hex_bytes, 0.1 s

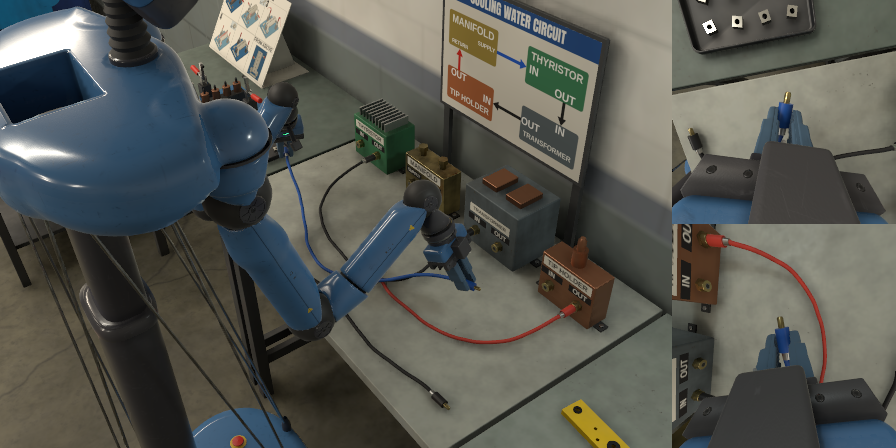R 204 1097 1149, 40 91 -13, -59 15 -79, 17. L -210 1114 1714, -9 94 34, 98 2 21, 17. Base. Camera 1223, -4 63 78, 100 6 0

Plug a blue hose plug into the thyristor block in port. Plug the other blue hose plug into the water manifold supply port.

7667117BB8457D8757FFF8368677DD7CF7FF8AEFFF800800800
